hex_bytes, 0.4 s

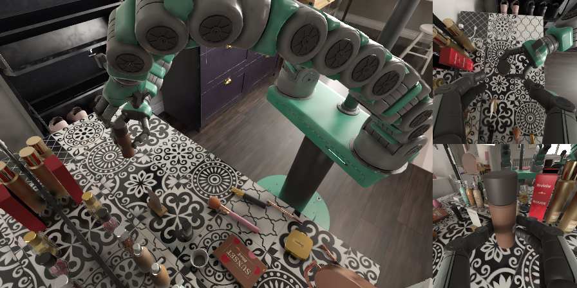R -251 538 494, -13 29 -95, -99 0 14, 32, tips 0 -25 146, 12 24 147, -12 24 146. L -218 392 461, -35 88 30, 64 -1 77, 64, tips 0 41 145, 12 -40 146, -12 -40 146. Camera 676, 3 73 68, 100 -4 0

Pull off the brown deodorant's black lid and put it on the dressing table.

7F88037F67FF800800DD380080080080080080080080080081B7F28228047DB8067DC800800800800800800800800800
